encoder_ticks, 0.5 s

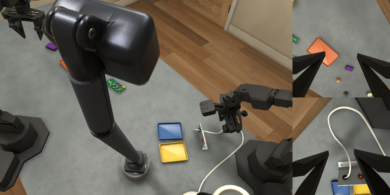R joints 52 -22 145 1 56 -47, 181 -311 63, 0 3 -100, -99 -15 -1, 52. L joints 1 -3 90 -2 95 -1, 396 471 246, -3 3 -100, 2 100 3, 66. Camera -301 -73 823, 61 7 -79, 12 -99 0
2637,1794,3696,2060,2684,1508,52,2058,2011,3069,2030,3131,2041,66

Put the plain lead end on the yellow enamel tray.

2766,1913,3665,2059,2597,1604,52,2058,2011,3069,2030,3131,2041,66
